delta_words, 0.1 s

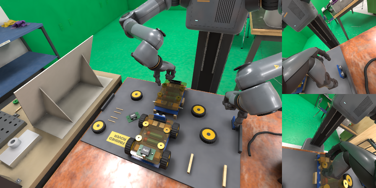R 54 486 584, 0 100 0, 81 0 58, 40, tips 17 18 124, 26 75 125, 6 75 125, -13 40 67. L 299 508 376, 1 100 2, -15 2 -99, 45, tips 17 -4 123, 27 -88 125, 6 -44 75, -13 -40 66. Camera 595, -8 69 72, 99 12 0

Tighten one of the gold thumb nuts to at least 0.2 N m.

R down 10 tipaway 0 close 9t500505500i499495500m500495500r500500500 L right 0 close 1t500500500i500500500m500500500r500500500
